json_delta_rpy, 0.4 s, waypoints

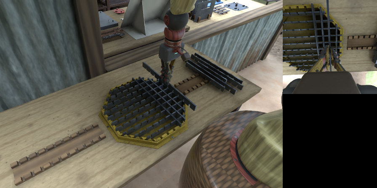R 516 -68 128, 2 -2 -100, 9 -100 2, 5. Base. Camera 13 376 662, 61 -38 -69, -50 -86 3

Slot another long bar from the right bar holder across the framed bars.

{"arm": {"position": {"x": -9.1, "y": 90.5, "z": -14.4}, "rotation": {"roll": 0.1, "pitch": -0.3, "yaw": 0.0}, "grip": 0.00}, "base": {"forward": -0.1, "left": 0.0, "turn_left": 0.0}}
